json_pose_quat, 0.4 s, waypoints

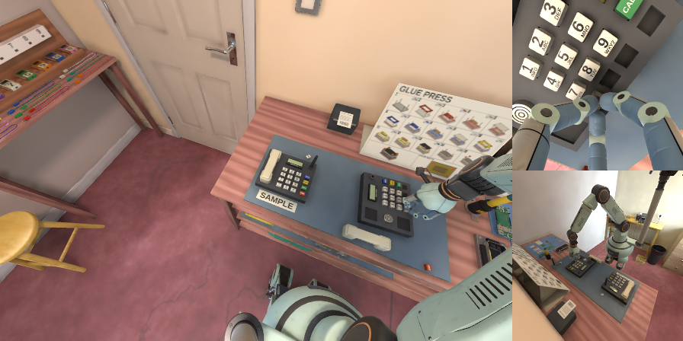R 431 -198 866, 0 0 -100, 9 -100 0, 6, tips 0 -8 146, 11 5 147, -12 7 147. Base. Camera 33 235 1508, 44 18 -88, 38 -92 0
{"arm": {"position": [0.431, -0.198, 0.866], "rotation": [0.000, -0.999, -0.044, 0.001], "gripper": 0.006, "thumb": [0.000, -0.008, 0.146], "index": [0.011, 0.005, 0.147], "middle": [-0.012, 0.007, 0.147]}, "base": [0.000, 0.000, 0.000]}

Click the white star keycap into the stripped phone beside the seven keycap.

{"arm": {"position": [0.433, -0.202, 0.878], "rotation": [0.000, -0.984, -0.180, 0.001], "gripper": 0.034, "thumb": [0.000, -0.025, 0.147], "index": [0.022, 0.013, 0.147], "middle": [-0.022, 0.013, 0.147]}}
